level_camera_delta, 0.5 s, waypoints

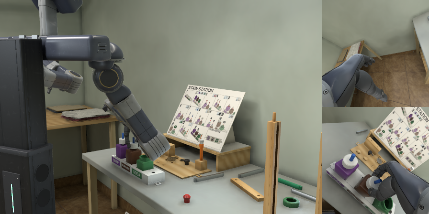R -126 437 1560, 0 100 0, 71 0 71, 33, tips 16 21 125, 24 69 126, 6 69 125, -10 43 56, -22 42 51. L -578 236 1944, 0 100 0, -45 0 -89, 96, tips 15 12 123, 21 -106 124, 4 -106 125, -13 -107 122, -28 -104 102. Base. Camera 564, 0 17 99, 100 0 0

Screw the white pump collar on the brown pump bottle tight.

R500500500500498500502t500498500i500502500m500502500r500500500l501499501 L500500500500500500500 B500500500
